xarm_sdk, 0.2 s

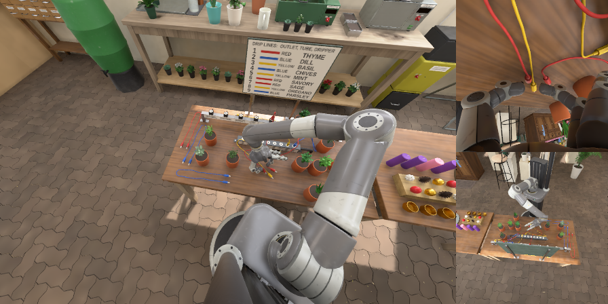R 407 222 37, 2 -44 -90, 87 -44 24, 25, tips 0 -25 158, 30 123 159, 0 23 160, -30 125 157. Base. Head 35 61. Camera -6 195 858, 40 28 -87, 57 -82 0
arm.set_servo_cartesian([406.6, 222.5, 36.6, 165.3, 21.7, 57.4])
arm.set_gripper_position(137)
arm.move_thumb(0.0, -25.1, 158.1)
arm.move_index(30.3, 122.7, 158.9)
arm.move_middle(0.0, 22.8, 160.1)
arm.move_ring(-30.3, 124.7, 156.8)
base.move(0.0, 0.0, 0.0)
head.move(35.1, 60.8)

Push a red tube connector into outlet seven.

arm.set_servo_cartesian([404.0, 222.7, 35.4, 166.8, 15.7, 62.7])
arm.set_gripper_position(139)
arm.move_thumb(0.0, -25.3, 158.1)
arm.move_index(30.3, 125.2, 157.0)
arm.move_middle(0.0, 22.8, 160.6)
arm.move_ring(-30.3, 124.8, 156.7)
base.move(0.1, 0.0, 0.0)
